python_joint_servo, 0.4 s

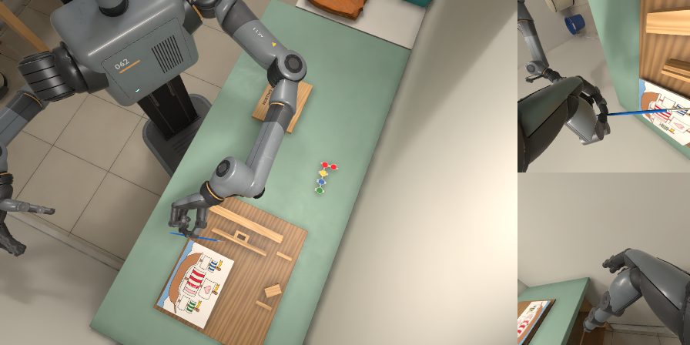R joints -48 6 64 134 -99 52 -140, 283 -505 911, 82 29 -49, 33 -94 -1, 96, tips 17 -13 122, 29 106 124, 6 107 125, -18 107 121. L joints 66 29 -63 81 -63 41 28, 538 -211 903, 56 -78 -28, 81 45 37, 0, tips 17 -38 107, 24 -50 109, 6 -44 69, -13 -41 61. Torso joints 508. Camera 675 -83 1654, -19 17 -97, 63 78 1
right.servo_j([-0.831, 0.112, 1.125, 2.341, -1.725, 0.907, -2.448])
right.gripper.move(0.096)
right.move_thumb(0.017, -0.013, 0.122)
right.move_index(0.029, 0.106, 0.124)
right.move_middle(0.006, 0.107, 0.125)
right.move_ring(-0.018, 0.107, 0.121)
left.servo_j([1.144, 0.507, -1.097, 1.411, -1.098, 0.718, 0.483])
left.gripper.move(0.000)
left.move_thumb(0.017, -0.038, 0.107)
left.move_index(0.024, -0.050, 0.109)
left.move_middle(0.006, -0.044, 0.069)
left.move_ring(-0.013, -0.041, 0.061)
torso.move(0.508)

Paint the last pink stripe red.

right.servo_j([-0.831, 0.113, 1.126, 2.342, -1.726, 0.907, -2.446])
left.servo_j([1.103, 0.674, -1.055, 1.508, -1.036, 0.827, 0.515])
left.move_thumb(0.018, -0.041, 0.106)
left.move_index(0.024, -0.046, 0.106)
left.move_ring(-0.013, -0.041, 0.062)
